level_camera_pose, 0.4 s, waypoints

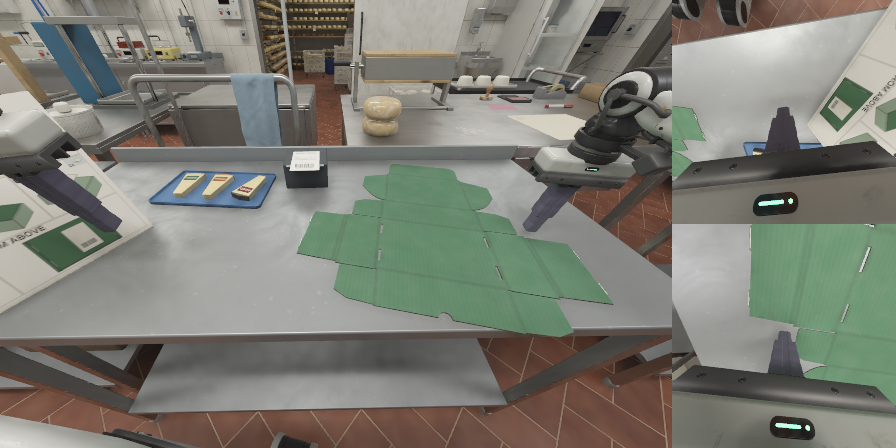R 434 329 372, 1 100 5, -98 0 20, 0. L -373 239 276, 8 98 19, -100 9 -3, 0. Base. Head 13 41. Camera 1172, 0 66 75, 100 0 0
R608582343501600505402500520000 L407560319508598519400509497000 B500500500 E500500

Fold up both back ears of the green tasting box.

R606585343501600505402500520000 L419561333507598519400507502000
